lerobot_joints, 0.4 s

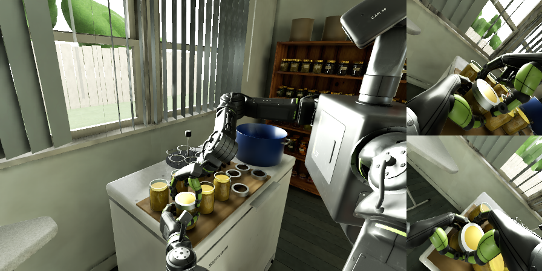R joints 89 11 -101 105 52 -95 115, 461 13 109, 0 1 -100, 95 -32 0, 65, tips 15 7 124, 24 86 125, 8 87 125, -10 43 56, -22 42 51. L joints 29 37 -53 90 130 -27 -6, 462 10 64, -25 -95 -21, -97 26 -1, 60, tips 16 -7 124, 21 -82 125, 4 -83 125, -12 -83 122, -28 -80 110. Torso joints 460. Base. Camera 309 562 527, 18 -92 -34, -98 -20 4
{"right_j1.pos": 89.1, "right_j2.pos": 10.7, "right_j3.pos": -100.8, "right_j4.pos": 104.5, "right_j5.pos": 52.4, "right_j6.pos": -94.6, "right_j7.pos": 114.6, "right_grip.pos": 68, "right_thumb_x.pos": 14.6, "right_thumb_y.pos": 7.0, "right_thumb_z.pos": 124.5, "right_index_x.pos": 24.4, "right_index_y.pos": 86.3, "right_index_z.pos": 125.5, "right_middle_x.pos": 7.7, "right_middle_y.pos": 87.4, "right_middle_z.pos": 125.0, "right_ring_x.pos": -9.8, "right_ring_y.pos": 42.8, "right_ring_z.pos": 55.7, "right_little_x.pos": -21.9, "right_little_y.pos": 41.9, "right_little_z.pos": 50.9, "left_j1.pos": 29.1, "left_j2.pos": 37.0, "left_j3.pos": -53.2, "left_j4.pos": 89.7, "left_j5.pos": 130.0, "left_j6.pos": -27.0, "left_j7.pos": -6.5, "left_grip.pos": 63, "left_thumb_x.pos": 15.7, "left_thumb_y.pos": -7.0, "left_thumb_z.pos": 124.3, "left_index_x.pos": 21.5, "left_index_y.pos": -82.0, "left_index_z.pos": 125.3, "left_middle_x.pos": 4.2, "left_middle_y.pos": -82.8, "left_middle_z.pos": 125.5, "left_ring_x.pos": -12.0, "left_ring_y.pos": -82.7, "left_ring_z.pos": 121.8, "left_little_x.pos": -27.7, "left_little_y.pos": -80.1, "left_little_z.pos": 109.5, "t1.pos": 459.7, "forward.pos": 0.0, "left.pos": 0.0, "turn_left.pos": 0.0}

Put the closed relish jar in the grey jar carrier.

{"right_j1.pos": 87.2, "right_j2.pos": 6.9, "right_j3.pos": -98.7, "right_j4.pos": 99.4, "right_j5.pos": 55.3, "right_j6.pos": -102.9, "right_j7.pos": 123.8, "right_grip.pos": 51, "right_thumb_x.pos": 19.8, "right_thumb_y.pos": 39.6, "right_thumb_z.pos": 119.1, "right_index_x.pos": 21.7, "right_index_y.pos": 71.7, "right_index_z.pos": 124.6, "right_middle_x.pos": 5.9, "right_middle_y.pos": 68.2, "right_middle_z.pos": 121.1, "right_ring_x.pos": -10.0, "right_ring_y.pos": 42.8, "right_ring_z.pos": 55.6, "right_little_x.pos": -21.3, "right_little_y.pos": 41.4, "right_little_z.pos": 50.9, "left_j1.pos": 29.1, "left_j2.pos": 37.0, "left_j3.pos": -53.1, "left_j4.pos": 89.6, "left_j5.pos": 130.1, "left_j6.pos": -27.3, "left_j7.pos": -6.4, "left_grip.pos": 48, "left_thumb_x.pos": 16.6, "left_thumb_y.pos": -45.0, "left_thumb_z.pos": 117.3, "left_index_x.pos": 20.0, "left_index_y.pos": -63.2, "left_index_z.pos": 122.4, "left_middle_x.pos": 4.2, "left_middle_y.pos": -70.9, "left_middle_z.pos": 123.5, "left_ring_x.pos": -12.5, "left_ring_y.pos": -76.1, "left_ring_z.pos": 120.7, "left_little_x.pos": -27.7, "left_little_y.pos": -80.0, "left_little_z.pos": 109.5, "t1.pos": 459.6, "forward.pos": 0.0, "left.pos": 0.0, "turn_left.pos": 0.0}
